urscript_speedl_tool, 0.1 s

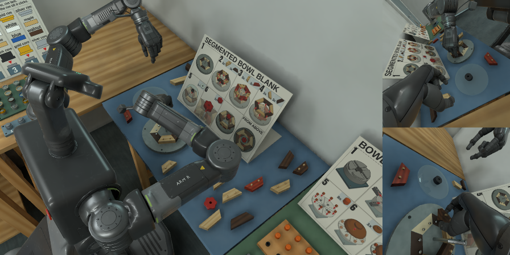R -117 876 736, 21 98 3, 1 -3 100, 10, tips 16 29 124, 16 64 125, 7 45 63, -10 43 56, -22 41 51. L -175 767 957, -1 100 0, -59 0 81, 22, tips 15 -21 124, 15 -72 125, 6 -44 74, -10 -40 66, -21 -39 60. Base. Camera 931, -1 79 61, 100 1 0

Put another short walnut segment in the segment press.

speedl(in_tool([0.006, -0.012, 0.014, 0.06, -0.01, -0.03]), a=5) # right
rq_move(255) # right
set_thumb([0.000, 0.000, 0.000]) # right
set_index([0.000, 0.000, 0.000]) # right
set_middle([0.000, 0.000, 0.000]) # right
set_ring([0.000, 0.000, 0.000]) # right
set_little([0.000, 0.000, 0.000]) # right
speedl(in_tool([0.000, 0.000, 0.000, 0.00, 0.00, 0.00]), a=5) # left
rq_move(198) # left
set_thumb([0.000, 0.000, 0.000]) # left
set_index([0.000, 0.000, 0.000]) # left
set_middle([0.000, 0.000, 0.000]) # left
set_ring([0.000, 0.000, 0.000]) # left
set_little([0.000, 0.000, 0.000]) # left
set_base([0.000, 0.000, 0.00])
